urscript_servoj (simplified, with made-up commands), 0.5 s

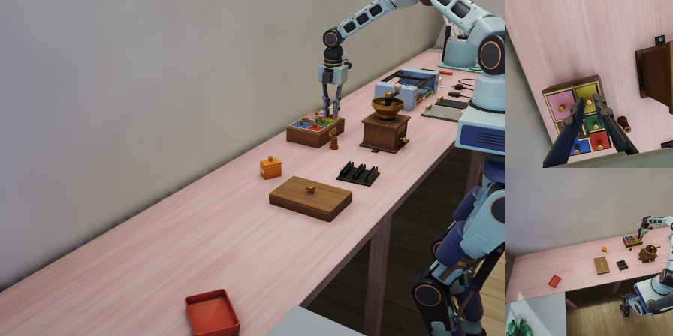R joints 39 63 36 74 -40 55 -82, 604 -194 856, 0 0 -100, -100 7 0, 22. Torso joints 399. Base. Camera -99 1517 1504, 48 -77 -43, -86 -51 -3
servoj([0.6886, 1.0957, 0.6318, 1.2996, -0.6903, 0.9630, -1.4300])
rq_move(214)
set_torso([0.399])
set_base([0.000, 0.000, 0.0000])

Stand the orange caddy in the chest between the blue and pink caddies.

servoj([0.6852, 1.0543, 0.6490, 1.3198, -0.6775, 0.9879, -1.4410])
